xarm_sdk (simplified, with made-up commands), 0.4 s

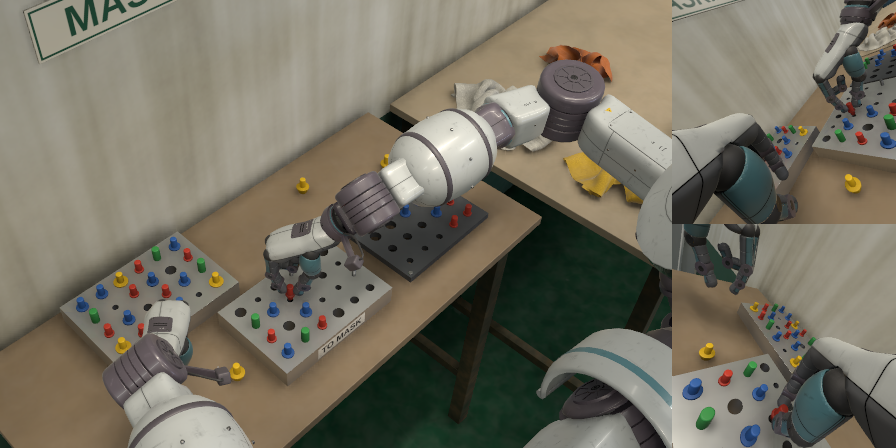R 687 322 899, 5 4 -100, 75 66 6, 0, tips 21 43 153, 24 72 155, 9 54 84. L 649 567 944, 20 -12 -97, -84 49 -23, 11, tips 21 -36 153, 23 -80 155, 9 -54 93. Base. Camera -91 840 2031, 54 -43 -72, -61 -79 1
right.set_servo_cartesian([687.1, 322.1, 898.7, 176.5, 0.0, 131.3])
right.set_gripper_position(0)
right.move_thumb(21.3, 43.1, 153.4)
right.move_index(24.1, 71.8, 155.1)
right.move_middle(8.8, 54.1, 83.9)
left.set_servo_cartesian([648.7, 566.6, 944.4, -166.5, 0.1, -120.2])
left.set_gripper_position(75)
left.move_thumb(21.2, -36.1, 153.0)
left.move_index(23.5, -79.6, 154.5)
left.move_middle(8.6, -54.4, 92.5)
base.move(0.0, 0.0, 0.0)

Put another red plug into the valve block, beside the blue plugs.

right.set_servo_cartesian([687.0, 322.1, 886.7, 176.5, 0.0, 131.3])
right.move_thumb(23.3, 49.1, 152.4)
right.move_index(25.0, 65.3, 153.2)
right.move_middle(8.8, 54.6, 83.3)
left.set_servo_cartesian([648.8, 566.6, 944.3, -166.5, 0.1, -120.2])
left.set_gripper_position(76)
left.move_thumb(21.4, -35.9, 152.9)
left.move_index(23.3, -80.0, 154.4)
left.move_middle(8.1, -53.9, 92.6)
base.move(-0.1, 0.0, 0.0)
